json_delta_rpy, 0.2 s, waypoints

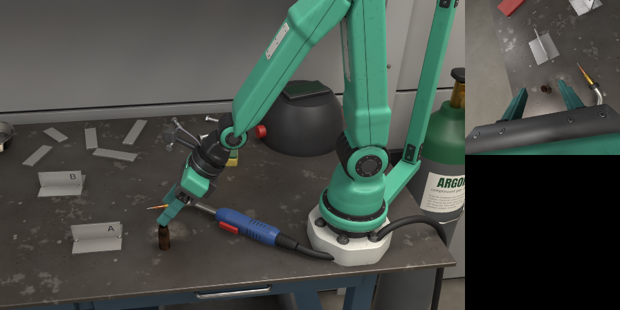R 284 253 100, 44 39 -81, 56 -82 -9, 62. Camera -315 827 779, 50 -66 -56, -79 -61 1

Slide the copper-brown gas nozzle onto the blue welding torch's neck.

{"arm": {"position": {"x": 0.1, "y": 4.3, "z": -15.3}, "rotation": {"roll": -4.0, "pitch": -3.2, "yaw": 7.2}}}
